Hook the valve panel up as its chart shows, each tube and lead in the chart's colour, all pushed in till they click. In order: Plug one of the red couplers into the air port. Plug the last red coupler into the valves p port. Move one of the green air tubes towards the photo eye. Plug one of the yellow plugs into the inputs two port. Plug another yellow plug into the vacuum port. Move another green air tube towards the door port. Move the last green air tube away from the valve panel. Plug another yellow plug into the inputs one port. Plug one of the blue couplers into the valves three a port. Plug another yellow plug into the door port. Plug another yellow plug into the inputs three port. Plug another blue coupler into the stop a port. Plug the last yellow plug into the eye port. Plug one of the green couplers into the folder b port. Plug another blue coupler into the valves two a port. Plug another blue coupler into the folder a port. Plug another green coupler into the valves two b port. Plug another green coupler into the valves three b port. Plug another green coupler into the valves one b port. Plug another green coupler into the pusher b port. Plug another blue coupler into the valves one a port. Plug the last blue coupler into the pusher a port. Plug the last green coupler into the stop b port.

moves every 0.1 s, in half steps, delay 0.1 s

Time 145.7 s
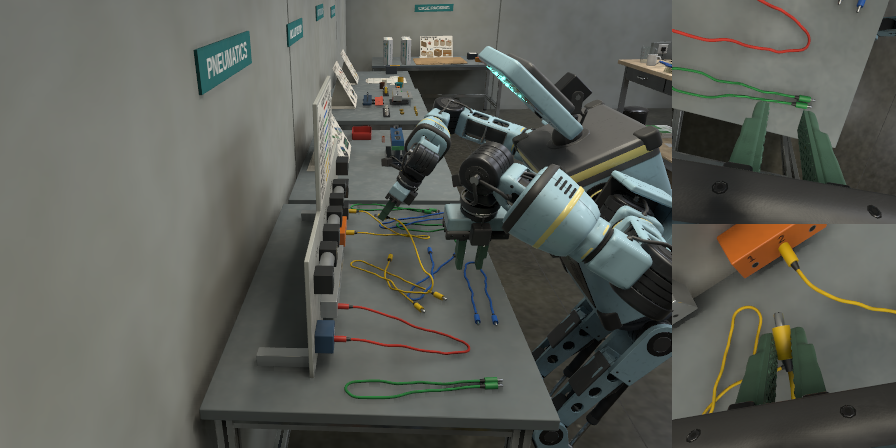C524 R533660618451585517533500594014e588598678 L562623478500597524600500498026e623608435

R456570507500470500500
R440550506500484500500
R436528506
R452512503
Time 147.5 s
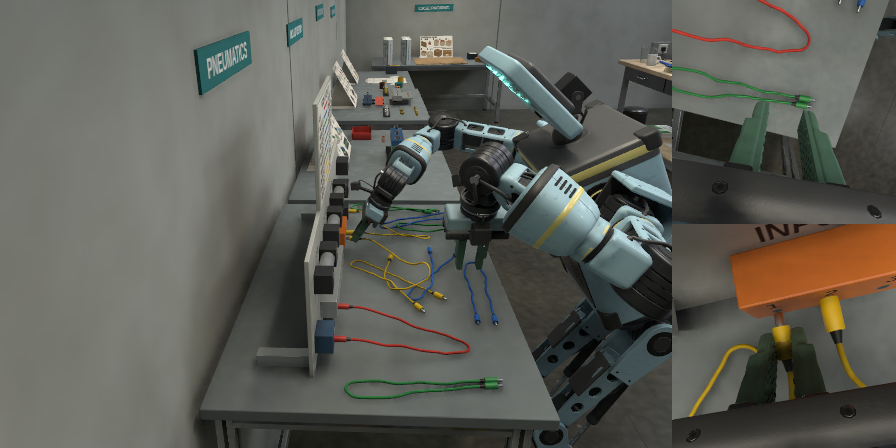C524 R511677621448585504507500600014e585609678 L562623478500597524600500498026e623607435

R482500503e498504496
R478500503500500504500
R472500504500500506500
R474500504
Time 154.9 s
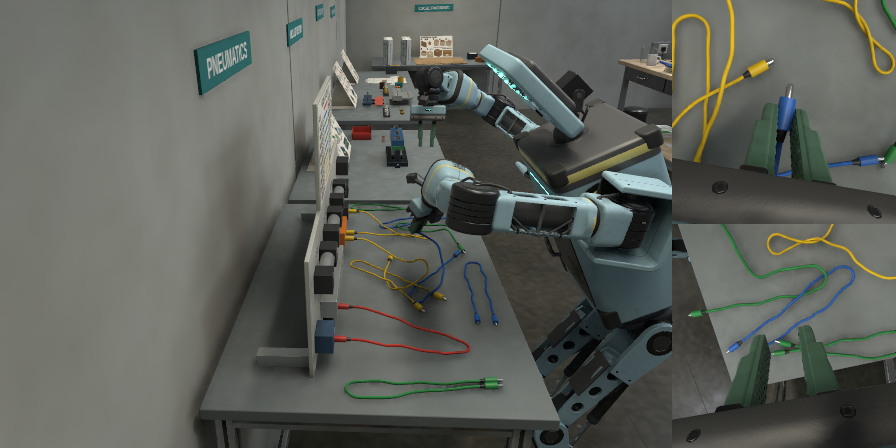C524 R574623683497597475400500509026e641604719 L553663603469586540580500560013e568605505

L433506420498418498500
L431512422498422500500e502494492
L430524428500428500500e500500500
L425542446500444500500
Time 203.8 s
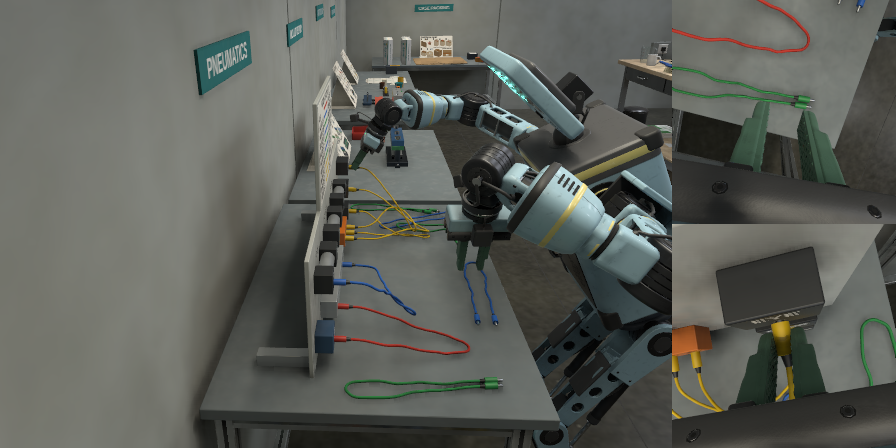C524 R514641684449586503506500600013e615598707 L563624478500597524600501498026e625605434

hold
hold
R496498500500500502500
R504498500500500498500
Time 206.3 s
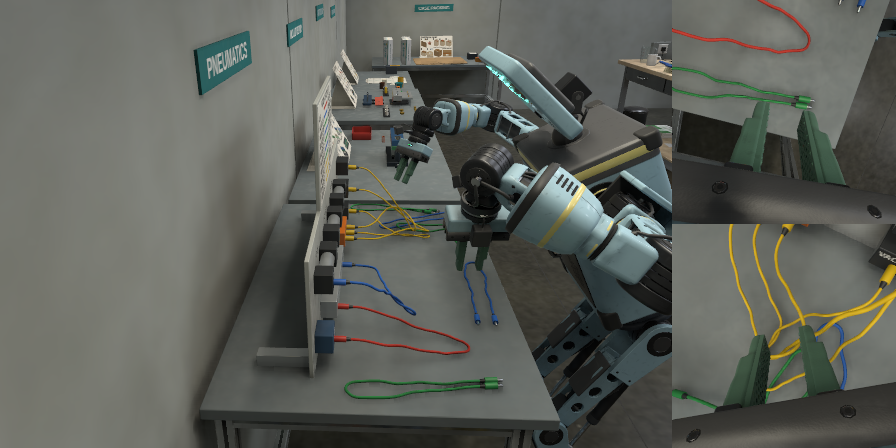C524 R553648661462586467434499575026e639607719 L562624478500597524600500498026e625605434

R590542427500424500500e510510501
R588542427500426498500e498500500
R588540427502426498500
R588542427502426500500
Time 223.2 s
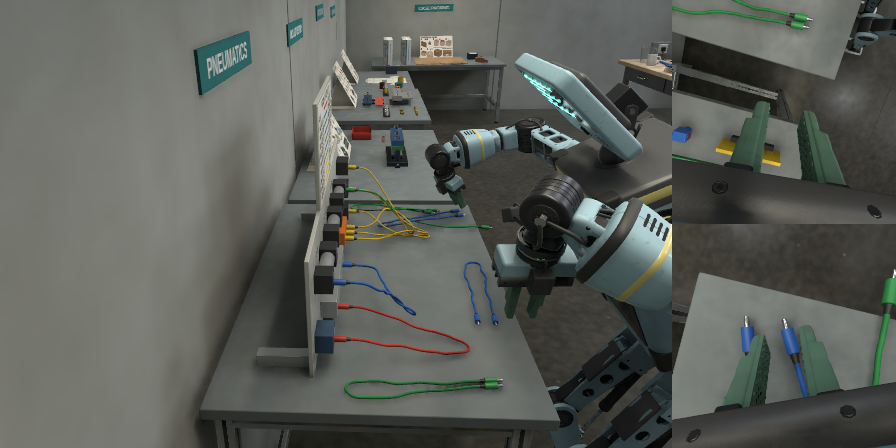C524 R609680693546587520541500409027e658614681 L574624438500597524600500499026e637605394

R504534500500490500500e504516500
R502540502e498510498
R498536500500498500500e492508496
R500528500
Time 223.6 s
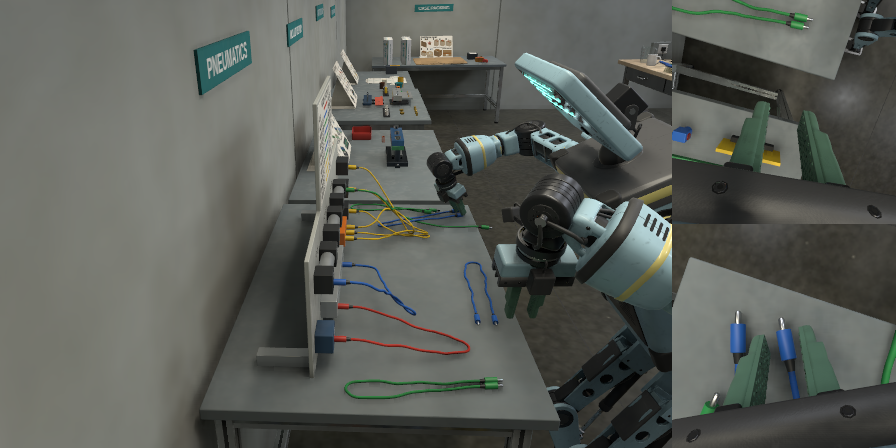C524 R609687693544587523547500412027e659617682 L574624438500597524600500499026e637605394

R500516500
R500506500
R500506500
hold
R500506500500500500474
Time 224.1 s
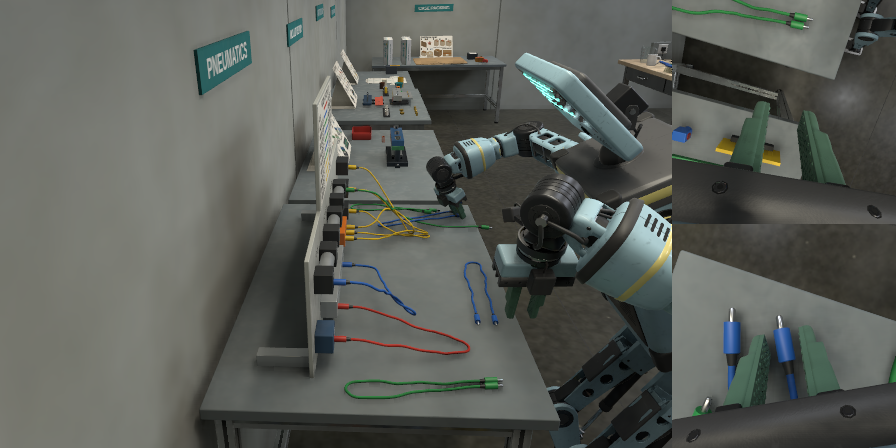C524 R609690692545586523547500412026e658618681 L574624438500597524600500499026e637605394

hold
hold
R502506502500500502500
hold
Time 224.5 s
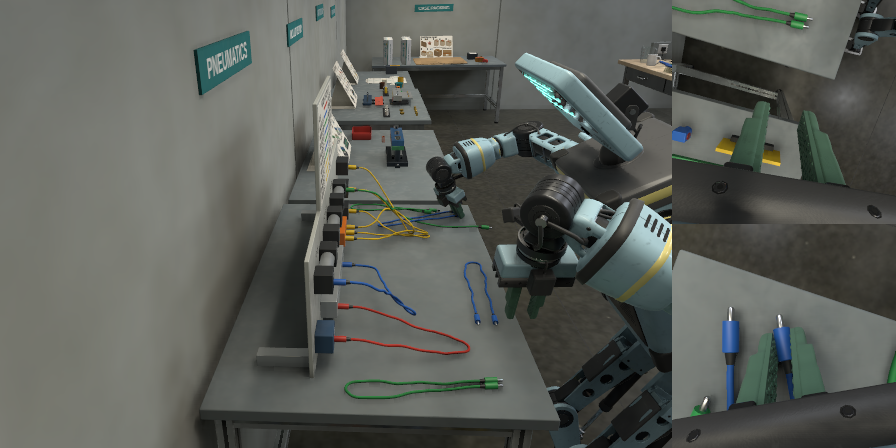C524 R609690692545586523547500412013e658618681 L574624438500597524600500499026e637605394

hold
R500498492500496502500
R499488480498494502500
R496466458496488504500
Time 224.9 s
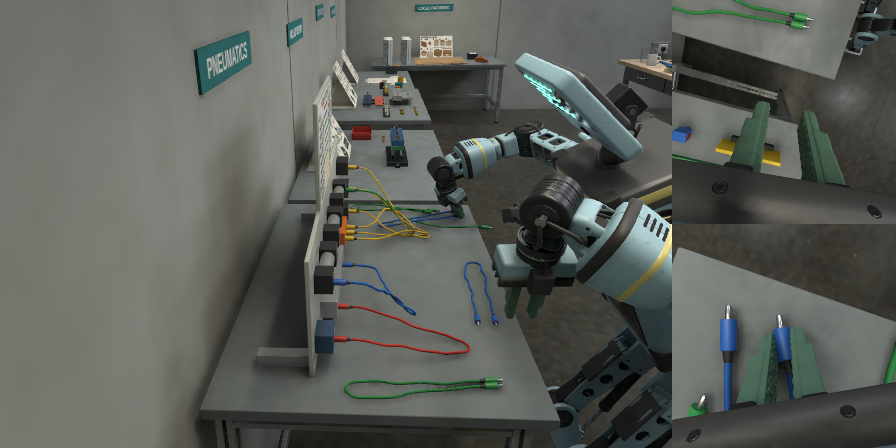C524 R609689691543587524549500413013e659618682 L574624438500597524600500499026e637605394

R493448438496482506500
R490438426494478508500
R492436420492476508500
R489436416492474508500
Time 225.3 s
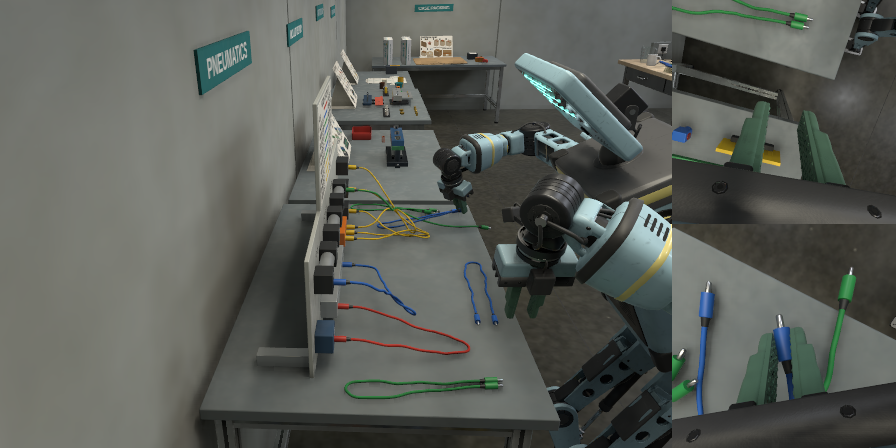C524 R607678677534590527560500420013e662618682 L574624438500597524600500499026e637605394

R487440415492472506500
R479452411492470504500
R473462407494468504500
R469472404494464504500e441464485
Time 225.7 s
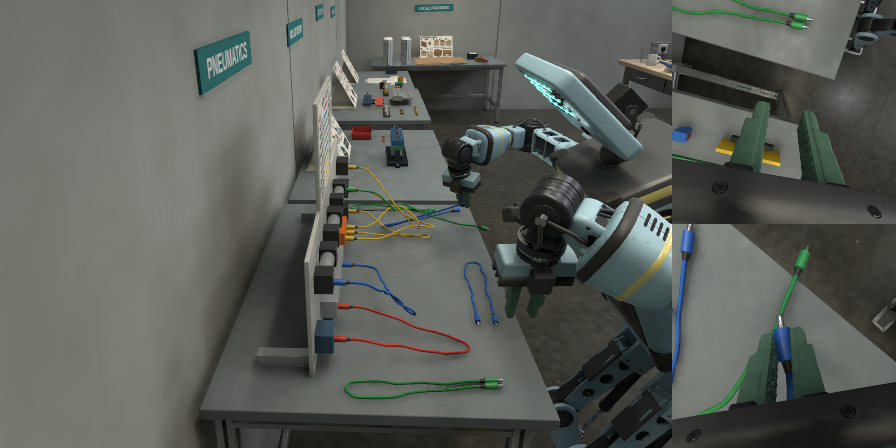C524 R604666658524593529576500436013e659615682 L574624438500597524600500499026e637605394

R466478400492462504500e433456480
R464480400492460502500
R467482402494460502500
R467480402494460502500
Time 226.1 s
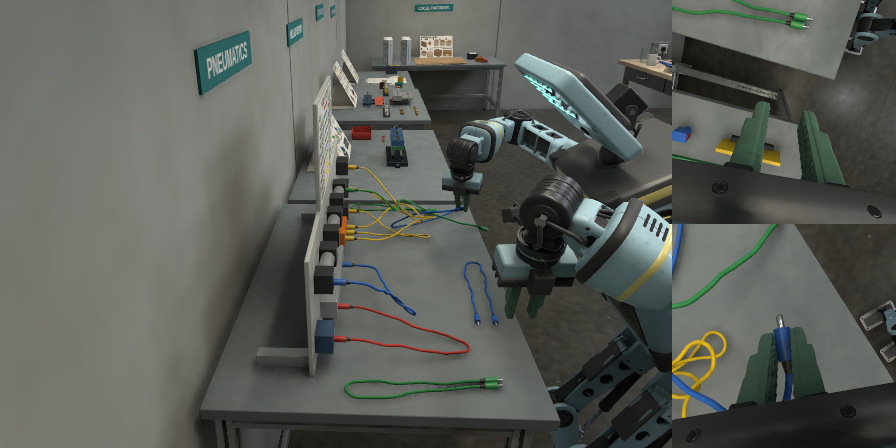C524 R596661637513595530592500460013e644606678 L574624438500597524600500499026e637605395

R464480400492462502500
R464480400492462500500
R465482402494460500500e429462446
R463482402494460500500
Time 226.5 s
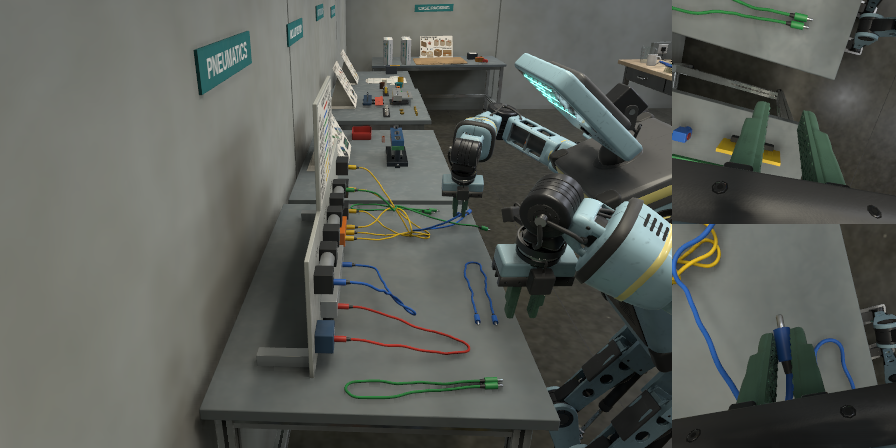C524 R589657615504596528599500489013e627599668 L574624438500597524600500499026e637605395

R463484402496460500500
R461490402498460500500
R457492402502458502500
R455494404504458502500e439482415
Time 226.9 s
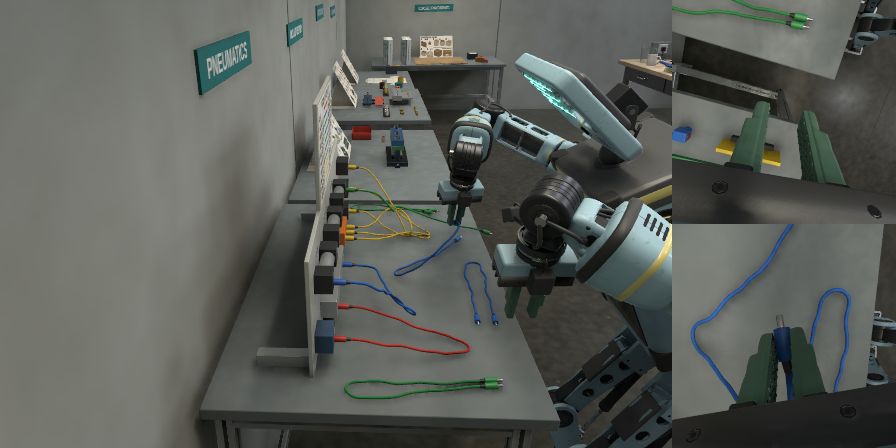C524 R580654594495596526598499519013e612593654 L574624438500597524600500499026e637605394

R453496404506458504500e447482413
R453498404506456506500
R453498406506456506500
R453496406504456506500
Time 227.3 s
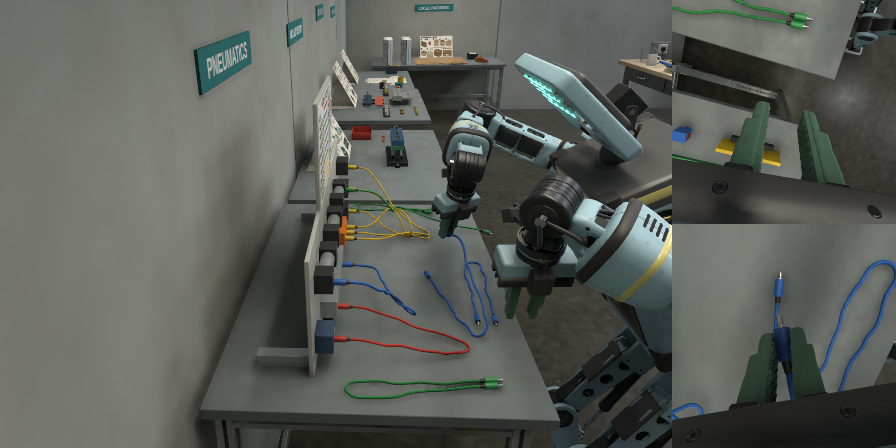C524 R570653573484595528587500550013e599590634 L574624438500597524600500499026e637605395

R451498409504456506500
R444500421506456508500e480500429
R435504439507456510500e487500445
R420510468509456512500
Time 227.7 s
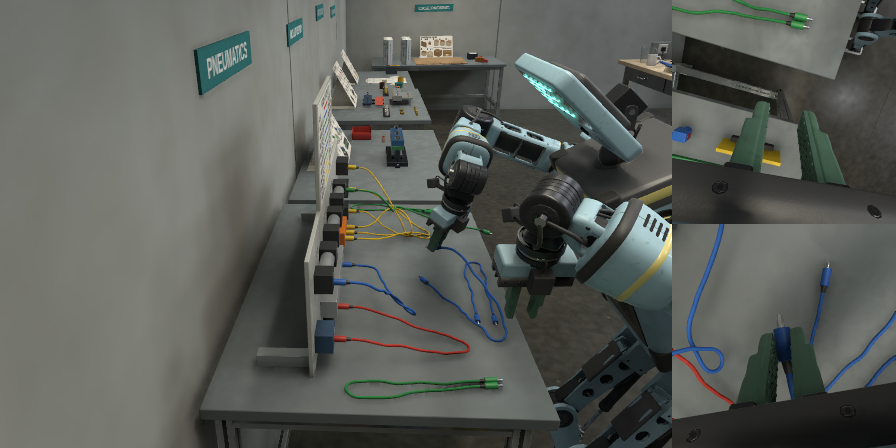C524 R556653553470592524562500578013e592591614 L574624438500597524600500499026e637605395

R408514495509456514500
R398518512507456516500
R395518518505456518500e497520518
R397520520505458518500e499520524
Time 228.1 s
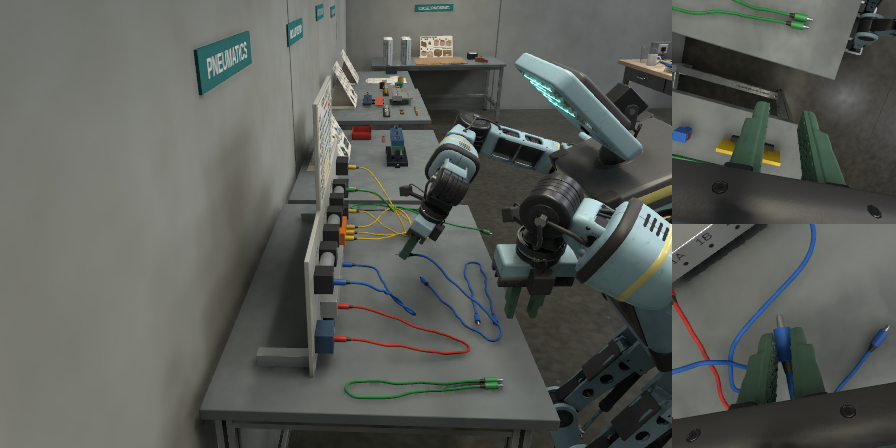C524 R538657552456588518537500593013e591594613 L574624438500597524600500498026e637605394

R403522519503460518500e497526522
R417538517503468516500
R435558516501478510500
R455568511500488506500
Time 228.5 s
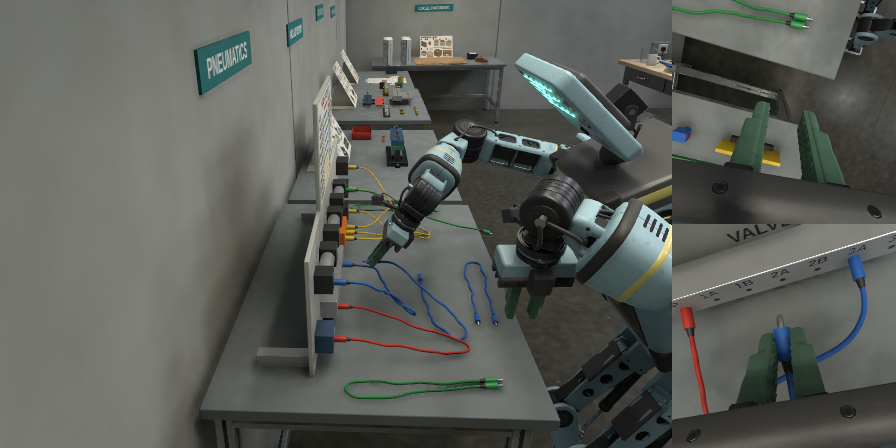C524 R519664555443582506511499599013e590601616 L574624438500597524600500499026e637605394

R472576510
R484560507
R492538504e498518496
R496518502e500506498
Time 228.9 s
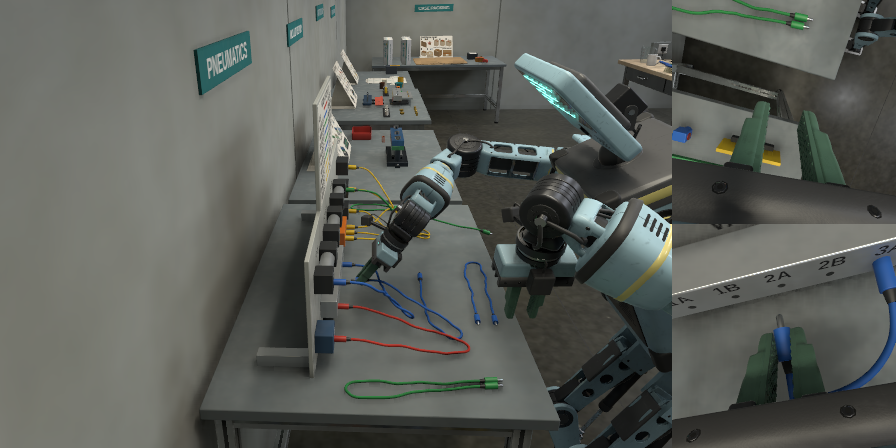C524 R513677556442581505507500600013e588610615 L574624438500597524600500499026e637605395

hold
hold
hold
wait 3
R488496505500498500500
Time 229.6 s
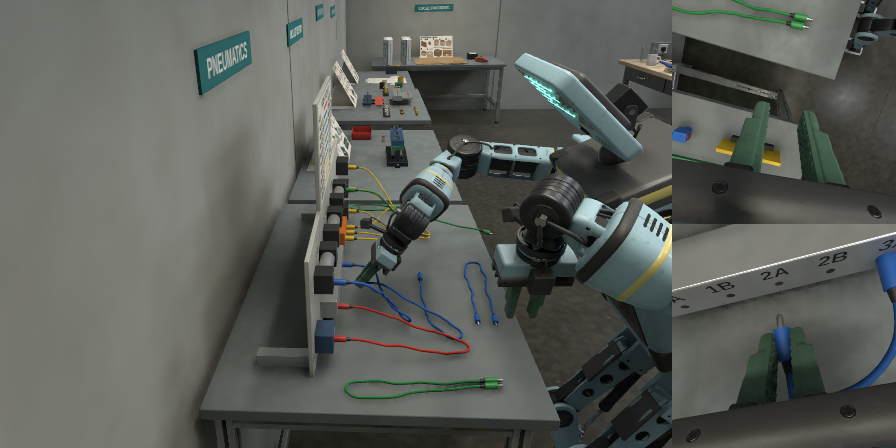C524 R513679556442581504507500600013e588611615 L574624438500597524600500499026e637605395

R477490511
R474492509
R480498505
R484502503
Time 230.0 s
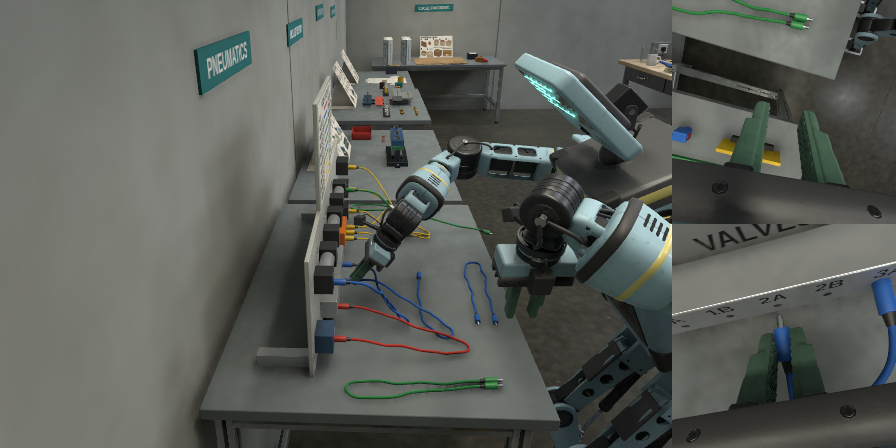C524 R509677558442581504506500600013e588612614 L574624438500597524600500499026e637605395

R484502503500500502500
R484502503
R484500503500500502500
R478500503500500504500
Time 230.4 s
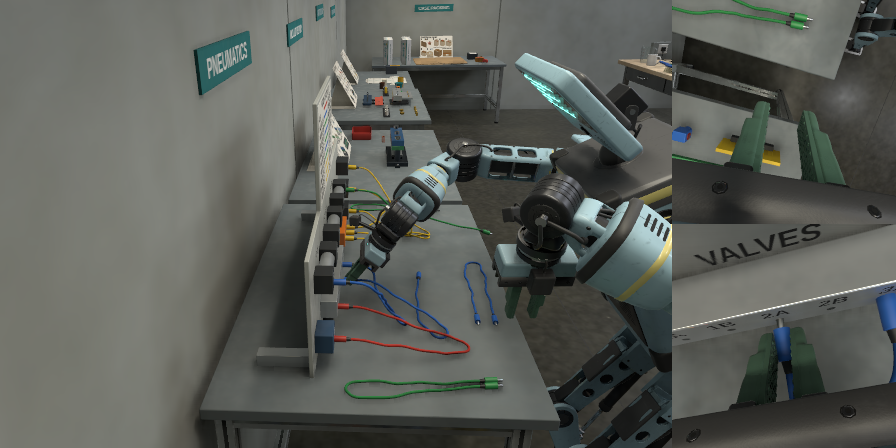C524 R506677558441581504506500600013e587613613 L574624438500597524600500499026e637605394

R472502504500500506500e497502486
R476502503
hold
hold
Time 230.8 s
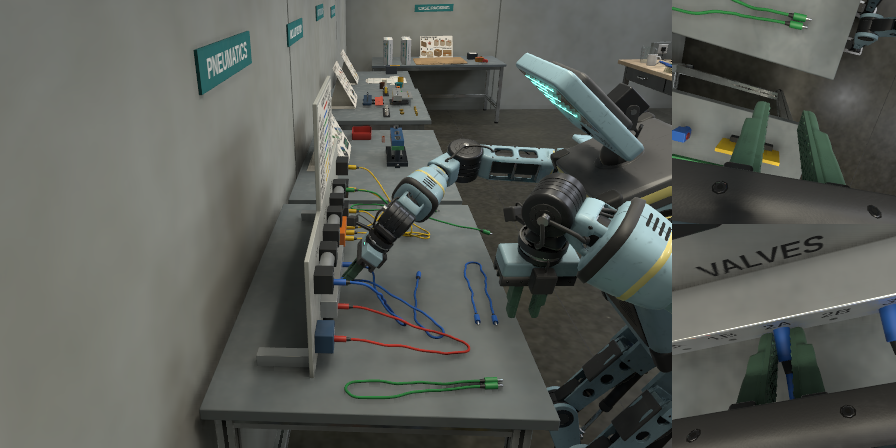C524 R504677559440580504506500600013e587613611 L574624438500597524600501498026e637605395

R494500502500500500500
R502498502500500498500
R504498502
hold
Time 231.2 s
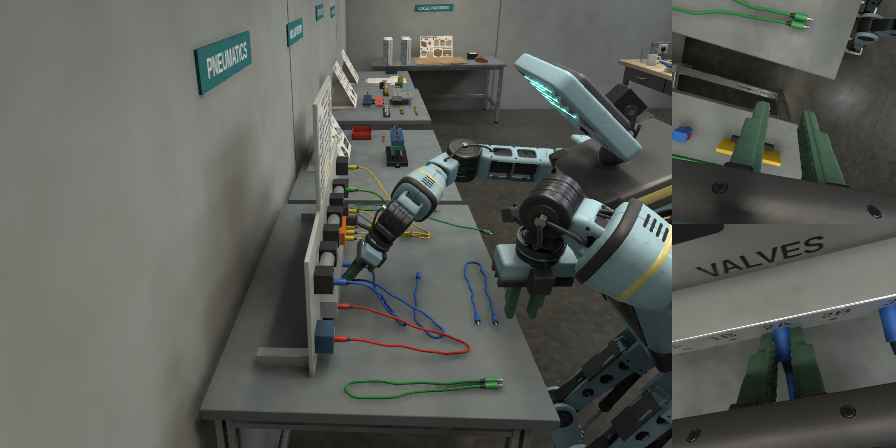C524 R504677559441581504506500600013e587613612 L574624438500597524600500499026e637605394

hold
hold
R504498500500500498514
hold
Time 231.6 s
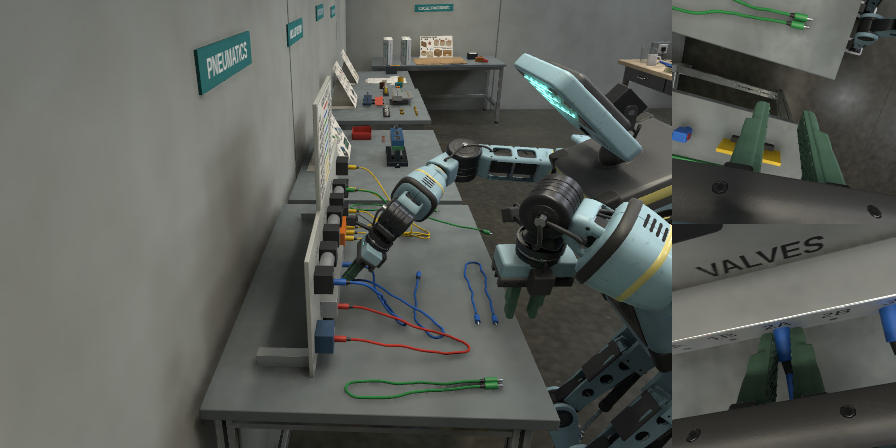C524 R504677559441581503506500600015e587613612 L574624438500597524600500499026e637605394

hold
R500502500
R500500500
R504492500
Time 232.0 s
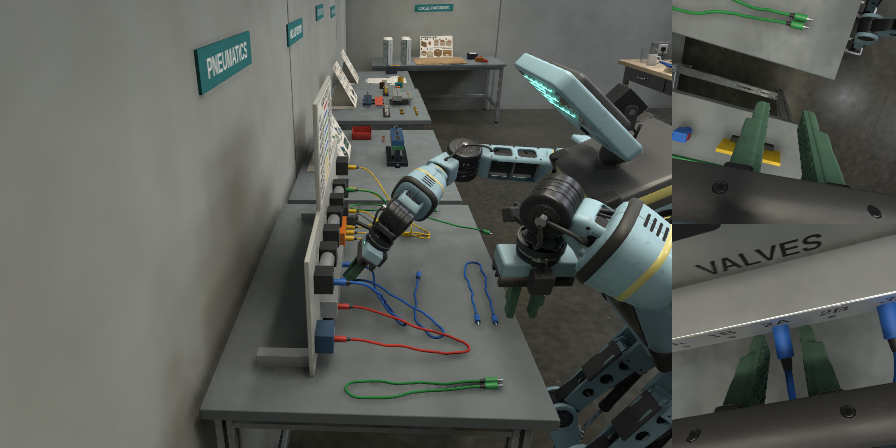C524 R504677559442581503506500600027e587613612 L574624438500597524600500499026e637605395

R508478500
R514458499
R520442499500502500500
R524438503500506500500e509456514
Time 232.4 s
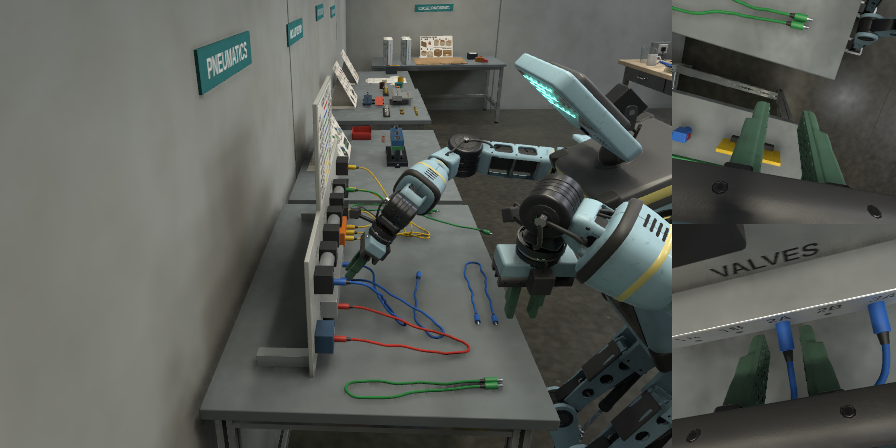C524 R507671559441581503506500600027e588610614 L574624438500597524600500499026e637605395

R531446508500514500500e509456510
R545464520500534498500e506464502
R558484531500556494500e504476496
R568494540498570494500e499482490
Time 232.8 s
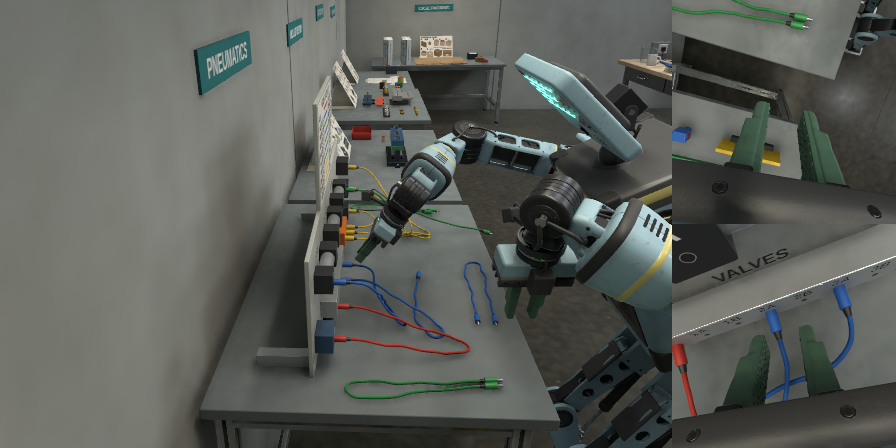C524 R515661562444581514525500597027e589601616 L574624438500597524600500499026e637605395

R577500546498580494500e499488490
R579500548498584494500e500492492
R579504548496584494500e500496496 Le502500500
R581506548496584496500e500502504
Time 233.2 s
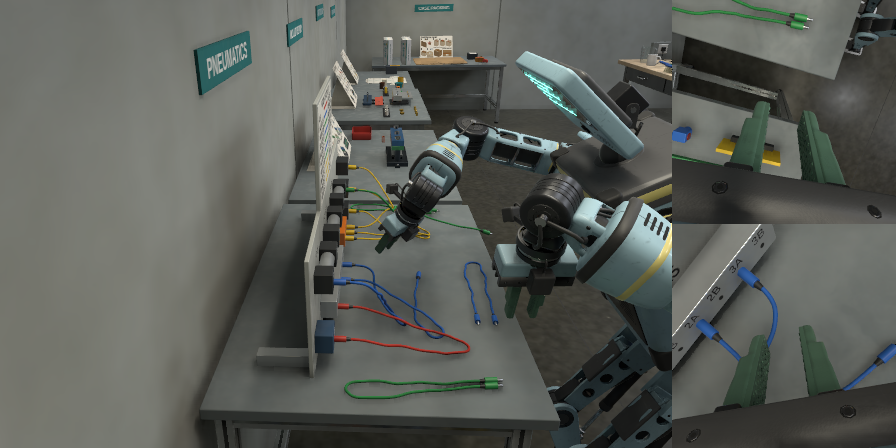C524 R531660571463584540574501567027e590598615 L574624438500597524600500499026e637604394

R581508550496584496500e499510514
R577524548496584496500e501510520
R573548546496578496500e503506522
R560566535496562498500e501522524
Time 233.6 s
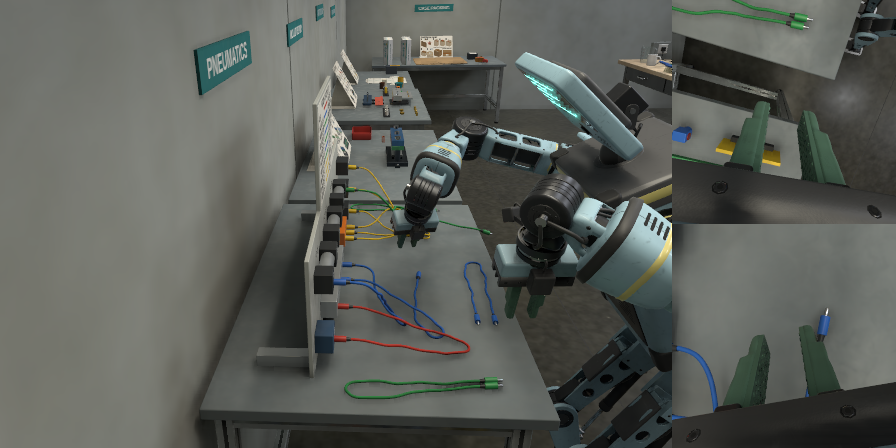C524 R548664582494586551599501511027e590599618 L574624438500597524600500499026e637604394

R541574524496546498500e497536518
R523564513498524498500
R506538506500508500500
R502518500500502500500
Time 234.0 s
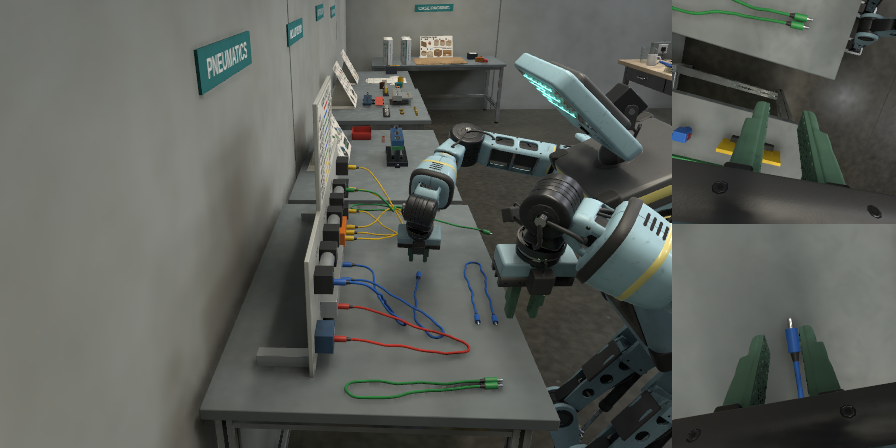C524 R556677586508587549599500483027e590605622 L574624438500597524600500499026e637605394

hold
R500500500
hold
R500502500
R502506500500504500500
R502512500500508500500
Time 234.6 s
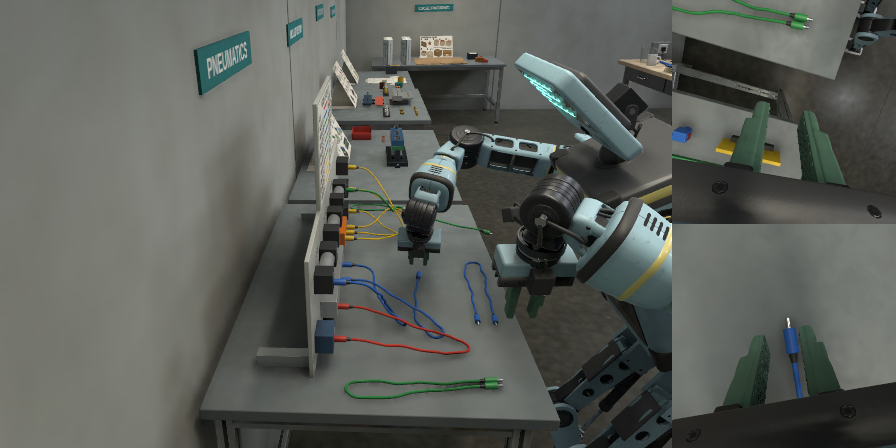C524 R556679586509587549598500482027e590606621 L574624438500597524600500499026e637605394

R502524500500508500500
R502534500
R502540500500502500500
R500538500
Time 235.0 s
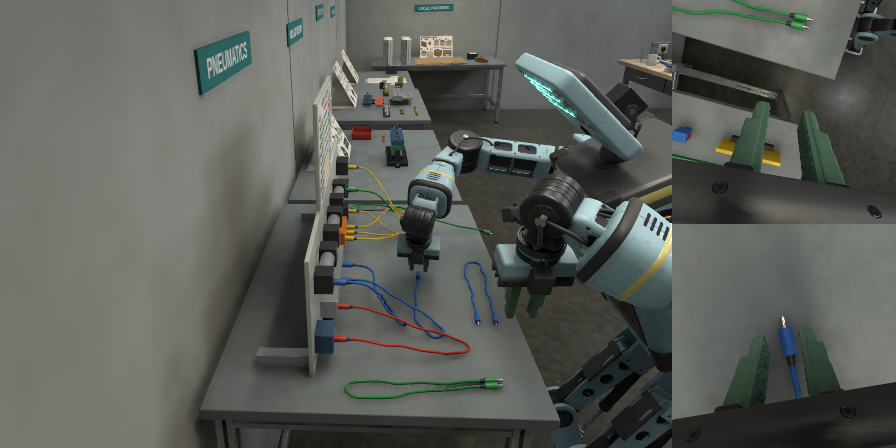C524 R557685586511587549597500478027e589609621 L574624438500597524600500499026e637605394

R500528498
R500516498
R500508500
hold
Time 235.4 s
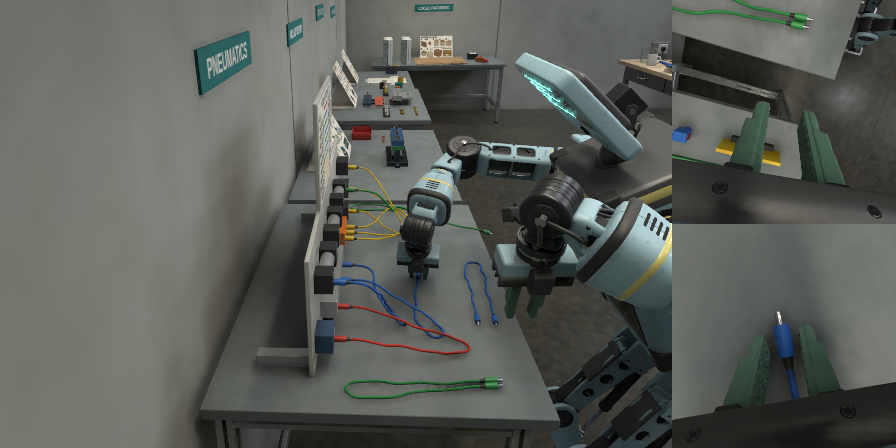C524 R557690586511587549597500477027e589613620 L574624438500597524600500499026e637605394

R500504500500500500473
hold
hold
hold
